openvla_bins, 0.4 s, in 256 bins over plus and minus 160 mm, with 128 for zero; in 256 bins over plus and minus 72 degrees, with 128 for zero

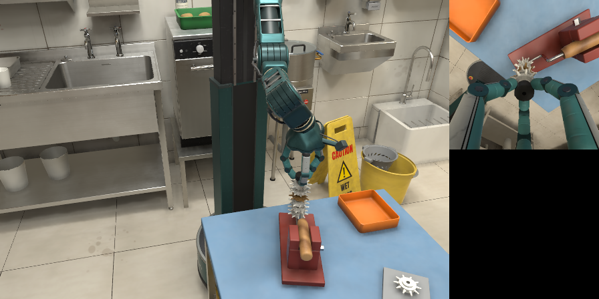R 201 70 987, 2 86 51, -90 24 -37, 25, tips 0 -22 152, 18 11 152, -17 10 152. Base. Camera 1591, -2 -86 -50

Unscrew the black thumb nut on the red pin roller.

128 128 128 128 160 147 53 128 120 130 136 133 131 120 133 131 128 128 128
